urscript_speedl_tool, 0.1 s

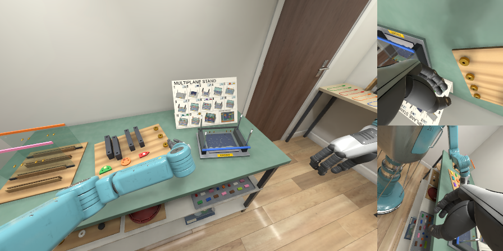R 390 325 204, 0 100 0, -100 0 4, 26, tips 16 26 125, 24 67 126, 6 68 126. L -72 424 401, -60 20 78, -69 -62 -37, 14, tips 15 -32 124, 23 -61 125, 6 -61 126. Base. Head 4 39. Camera 557, 0 63 77, 100 0 0

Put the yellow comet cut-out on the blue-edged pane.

speedl(in_tool([0.000, 0.000, 0.000, 0.00, 0.00, 0.00]), a=5) # right
rq_move(185) # right
set_thumb([0.000, 0.000, 0.000]) # right
set_index([0.000, 0.000, 0.000]) # right
set_middle([0.000, 0.000, 0.000]) # right
speedl(in_tool([0.068, 0.066, 0.125, -0.35, 0.66, -0.76]), a=5) # left
rq_move(215) # left
set_thumb([0.000, 0.000, 0.000]) # left
set_index([0.000, 0.000, 0.000]) # left
set_middle([0.000, 0.000, 0.000]) # left
set_base([0.000, 0.000, 0.00])
set_head([0.00, 0.00])
